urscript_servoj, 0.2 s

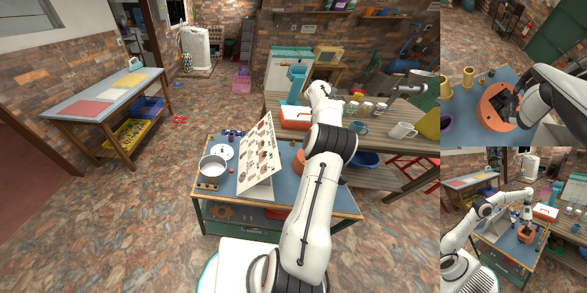R joints 16 47 53 -76 135 89, 626 -279 173, 4 -5 -100, -92 -40 -2, 13, tips 25 42 155, 25 88 156, 9 64 89, -14 61 80, -31 60 72. Torso joints 420. Base. Camera 23 166 730, 70 9 -71, 13 -99 0
servoj([0.2820, 0.8164, 0.9192, -1.3287, 2.3612, 1.5559])
rq_move(232)
set_thumb([0.025, 0.042, 0.155])
set_index([0.025, 0.088, 0.156])
set_middle([0.009, 0.064, 0.089])
set_ring([-0.014, 0.061, 0.080])
set_little([-0.031, 0.060, 0.072])
set_torso([0.420])
set_base([0.000, 0.000, 0.0000])

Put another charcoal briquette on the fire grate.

servoj([0.3066, 0.8661, 0.8647, -1.2992, 2.3070, 1.6235])
rq_move(255)
set_thumb([0.026, 0.058, 0.148])
set_index([0.028, 0.073, 0.149])
set_middle([0.009, 0.063, 0.089])
set_ring([-0.015, 0.061, 0.080])
set_little([-0.031, 0.059, 0.072])
set_base([0.000, 0.000, 0.0001])
